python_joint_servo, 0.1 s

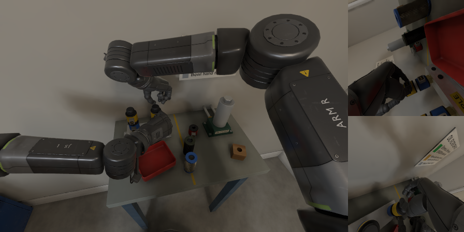R joints 119 8 -107 83 82 -101 125, 552 -53 966, 2 0 -100, 58 -82 1, 13, tips 24 42 119, 24 70 125, 6 70 125, -10 40 66, -21 39 59. L joints 93 27 -103 124 -1 -58 15, 504 -48 928, 95 -1 -32, 1 100 0, 4, tips 16 -34 124, 15 -60 126, 7 -45 62, -10 -43 56, -22 -42 51. Torso joints 216. Base. Head -12 38. Camera 143 -20 1305, 69 -17 -71, -21 -98 3
right.servo_j([2.077, 0.137, -1.875, 1.457, 1.437, -1.760, 2.181])
right.gripper.move(0.013)
right.move_thumb(0.024, 0.042, 0.119)
right.move_index(0.024, 0.070, 0.125)
right.move_middle(0.006, 0.070, 0.125)
right.move_ring(-0.010, 0.040, 0.066)
right.move_little(-0.021, 0.039, 0.059)
left.servo_j([1.616, 0.474, -1.805, 2.167, -0.025, -1.017, 0.259])
left.gripper.move(0.004)
left.move_thumb(0.016, -0.034, 0.124)
left.move_index(0.015, -0.060, 0.126)
left.move_middle(0.007, -0.045, 0.062)
left.move_ring(-0.010, -0.043, 0.056)
left.move_little(-0.022, -0.042, 0.051)
torso.move(0.216)
base.move(0.000, 0.000, 0.000)
head.move(-0.217, 0.663)

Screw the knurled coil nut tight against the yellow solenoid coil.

right.servo_j([2.103, 0.290, -1.864, 1.711, 1.311, -1.515, 1.851])
right.gripper.move(0.056)
right.move_thumb(-0.009, -0.001, 0.120)
right.move_middle(0.006, 0.071, 0.125)
left.servo_j([1.615, 0.474, -1.806, 2.170, -0.028, -1.022, 0.259])
left.gripper.move(0.000)
left.move_thumb(0.018, -0.048, 0.120)
left.move_index(0.018, -0.047, 0.121)
left.move_ring(-0.011, -0.044, 0.055)
base.move(0.000, 0.000, 0.001)
